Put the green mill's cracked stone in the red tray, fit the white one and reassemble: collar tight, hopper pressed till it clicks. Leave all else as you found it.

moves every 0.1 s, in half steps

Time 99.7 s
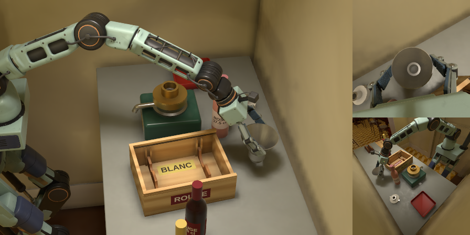C543 R565812568561579493487501401113e440733595

R500530502
R498516502
hold
hold
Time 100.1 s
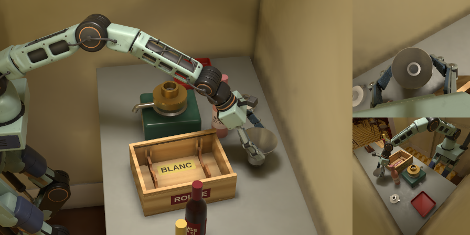C543 R565816569561579492487500401113e441735595

hold
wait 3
R500500500
R500504500
R500508500
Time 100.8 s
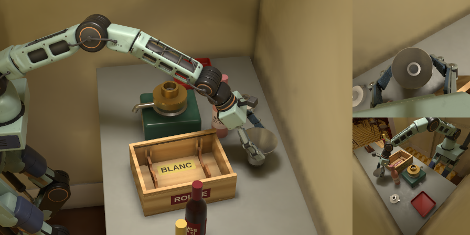C543 R565816569561579492487500401113e441735595

R500508500
R500508500
R498508500
R500500500
